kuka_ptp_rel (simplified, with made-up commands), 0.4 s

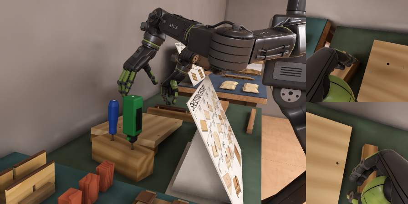R joints 57 22 -68 102 43 -91 92, 462 -4 91, -24 32 -92, 91 -27 -33, 15, tips 15 32 125, 24 62 125, 6 62 125, -10 40 66, -22 39 59. L joints 77 64 -68 107 67 -93 86, 484 329 216, -11 -28 -95, -69 -67 28, 96, tips 15 12 123, 21 -104 125, 4 -106 125, -12 -107 122, -28 -104 102. Torso joints 445. Base. Camera 142 1152 408, 32 -91 -26, -94 -35 7

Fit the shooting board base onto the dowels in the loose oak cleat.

R: PTP_REL {A1 -0.78, A2 -8.14, A3 8.02, A4 -13.45, A5 4.19, A6 -6.15, A7 21.00}
L: PTP_REL {A1 -3.64, A2 -5.91, A3 0.44, A4 -12.92, A5 3.22, A6 -0.97, A7 13.00}
L: GRIP(95.7)
